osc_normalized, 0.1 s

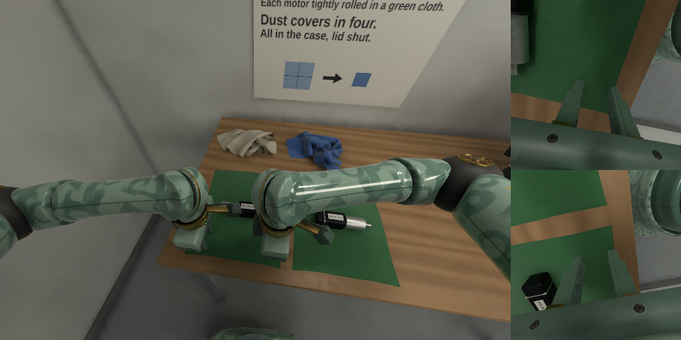R 331 -29 66, 0 0 -100, -100 9 0, 31. L 350 140 43, 3 0 -100, -100 9 -2, 31. Base. Head 3 49. Camera 164 4 521, 66 3 -75, 5 -100 0

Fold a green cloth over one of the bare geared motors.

[-0.007, 0.040, -0.039, 0.000, 0.000, 0.000, 0.44, -0.012, 0.007, -0.009, 0.002, 0.014, 0.000, 0.44, 0.000, 0.000, 0.000, 0.000, 0.000]
